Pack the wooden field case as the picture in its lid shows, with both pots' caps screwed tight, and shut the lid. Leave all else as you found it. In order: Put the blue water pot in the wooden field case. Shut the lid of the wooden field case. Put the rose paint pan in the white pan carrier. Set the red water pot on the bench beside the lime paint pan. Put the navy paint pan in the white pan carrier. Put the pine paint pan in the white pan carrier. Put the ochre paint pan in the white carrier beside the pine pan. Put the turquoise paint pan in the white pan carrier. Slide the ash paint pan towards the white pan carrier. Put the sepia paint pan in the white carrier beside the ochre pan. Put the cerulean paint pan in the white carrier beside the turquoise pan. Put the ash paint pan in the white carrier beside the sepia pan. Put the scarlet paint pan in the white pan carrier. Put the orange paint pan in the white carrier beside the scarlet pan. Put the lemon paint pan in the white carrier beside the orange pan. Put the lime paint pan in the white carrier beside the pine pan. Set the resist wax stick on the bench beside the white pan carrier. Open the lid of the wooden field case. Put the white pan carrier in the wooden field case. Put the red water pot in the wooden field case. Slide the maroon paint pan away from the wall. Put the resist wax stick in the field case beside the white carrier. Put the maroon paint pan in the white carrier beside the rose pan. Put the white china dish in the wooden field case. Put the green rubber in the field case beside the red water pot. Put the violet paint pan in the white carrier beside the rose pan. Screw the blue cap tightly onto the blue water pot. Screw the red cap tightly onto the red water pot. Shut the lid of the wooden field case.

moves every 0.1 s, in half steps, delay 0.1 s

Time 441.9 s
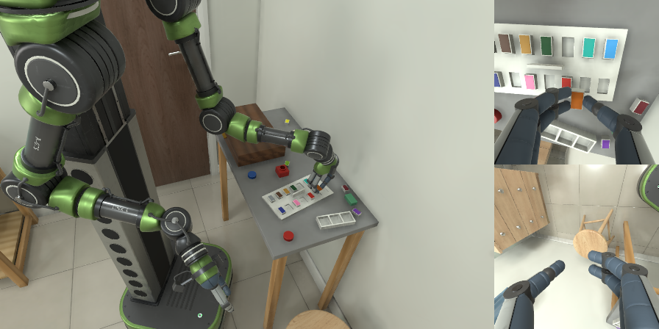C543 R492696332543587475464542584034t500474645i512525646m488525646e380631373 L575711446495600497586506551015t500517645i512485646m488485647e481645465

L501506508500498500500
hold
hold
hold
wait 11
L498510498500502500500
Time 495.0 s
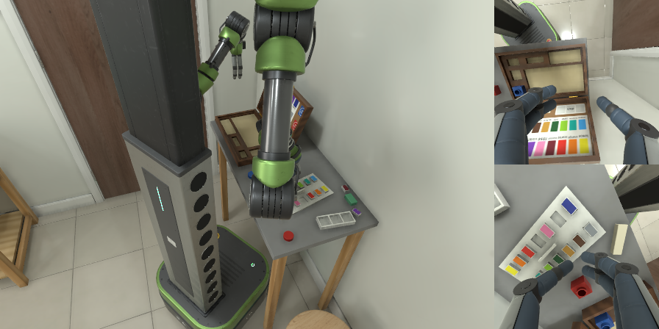C543 R542700447498600501403498525009t500487644i512514645m488514646e515633366 L487656570501600500484500599059t500539646i512462647m488463647e444648497

R549502496496576498500t500496502i500502501m500502501 L373508530
R548504497498576497500t500498501i500501501m500501501 L373512530
R548508497498576497500 L379520528
R546512495499574498500 L389528525
R539524496499562498500 L418536517
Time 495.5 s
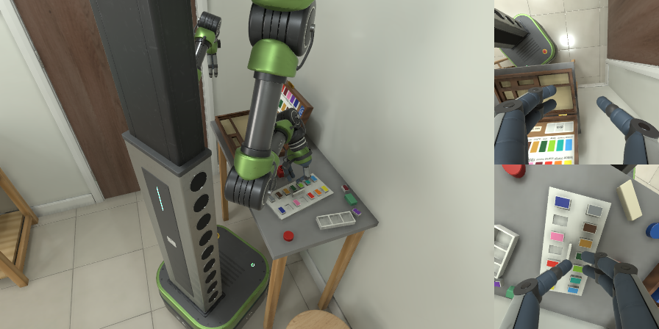C543 R553701446499600500431499573013t500484645i512515647m488515647e504640381 L461659576501600500484501599059t500539646i512462647m488463647e437649491

R529532496499546498500 L447536509
R516532498499526498500 L475526504
R508522497 L490512500501500502500
R502514499
R499508498
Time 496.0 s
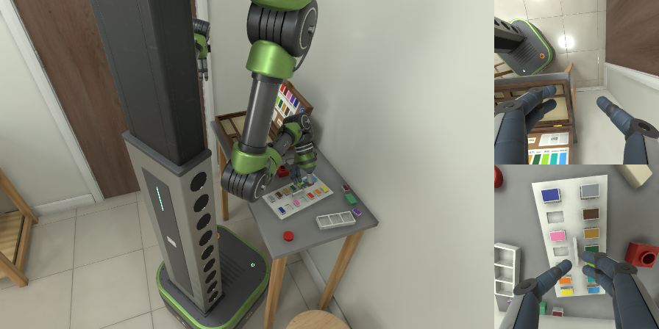C543 R556707446500600500448500586013t500484645i512515647m488515647e503642387 L454664578500600500484500599059t500539646i512462647m488463647e436649487

hold
R499502498
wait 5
L498498497
hold
hold
hold
